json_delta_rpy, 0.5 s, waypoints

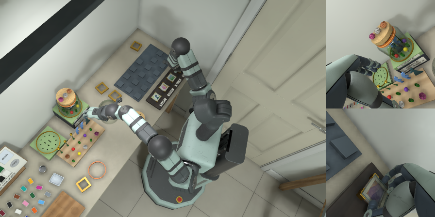R 242 -537 25, -1 0 -100, -30 -96 0, 26, tips 13 13 91, 13 66 92, 5 37 54, -9 35 49. L 561 37 267, 0 0 -100, -100 0 0, 81, tips 13 10 103, 18 -89 104, 3 -89 105, -11 -90 102. Base. Camera 278 449 1526, -1 -41 -91, -95 -28 14

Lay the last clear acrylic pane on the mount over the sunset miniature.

{"right": {"position": {"x": 0.1, "y": 0.1, "z": -0.1}, "grip": 0.37, "thumb": {"thumb_x": -0.4, "thumb_y": -4.1, "thumb_z": 1.1}, "index": {"index_x": -0.6, "index_y": 3.7, "index_z": 1.2}, "middle": {"middle_x": 0.0, "middle_y": -0.5, "middle_z": 2.0}, "ring": {"ring_x": 0.0, "ring_y": -0.5, "ring_z": 1.5}}}
